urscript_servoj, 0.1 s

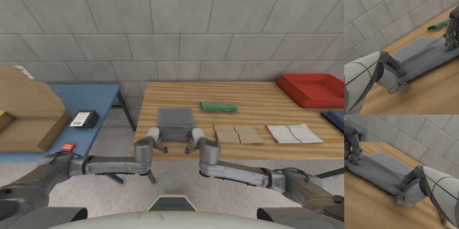R joints 19 42 -69 128 -17 -76 87, 482 -110 21, 23 14 -96, 97 0 23, 18, tips 16 35 134, 25 68 135, 7 69 135, -11 69 131. L joints 30 40 -79 125 -16 -81 95, 488 72 20, 23 -14 -96, -97 1 -24, 19, tips 16 -33 134, 25 -67 136, 7 -69 135, -11 -69 132. Torso joints 748. Base. Head 0 49. Camera 131 0 644, 66 0 -75, 0 -100 0
servoj([0.3381, 0.7342, -1.2012, 2.2272, -0.3003, -1.3346, 1.5103]) # right
rq_move(212) # right
set_thumb([0.016, 0.035, 0.134]) # right
set_index([0.025, 0.068, 0.135]) # right
set_middle([0.007, 0.069, 0.135]) # right
set_ring([-0.011, 0.069, 0.131]) # right
servoj([0.5203, 0.7053, -1.3858, 2.1872, -0.2791, -1.4124, 1.6665]) # left
rq_move(209) # left
set_thumb([0.016, -0.033, 0.134]) # left
set_index([0.025, -0.067, 0.136]) # left
set_middle([0.007, -0.069, 0.135]) # left
set_ring([-0.011, -0.069, 0.132]) # left
set_torso([0.748])
set_base([0.000, 0.000, 0.0000])
set_head([0.0013, 0.8481])

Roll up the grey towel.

servoj([0.3238, 0.7311, -1.2060, 2.2120, -0.3454, -1.3178, 1.5218]) # right
rq_move(230) # right
set_thumb([0.017, 0.038, 0.134]) # right
set_index([0.025, 0.064, 0.135]) # right
set_middle([0.007, 0.064, 0.135]) # right
set_ring([-0.011, 0.064, 0.131]) # right
servoj([0.5111, 0.7042, -1.3961, 2.1735, -0.3202, -1.4041, 1.6799]) # left
rq_move(226) # left
set_thumb([0.016, -0.035, 0.134]) # left
set_index([0.025, -0.061, 0.135]) # left
set_middle([0.007, -0.065, 0.135]) # left
set_ring([-0.011, -0.063, 0.131]) # left
set_base([0.000, 0.000, -0.0001])
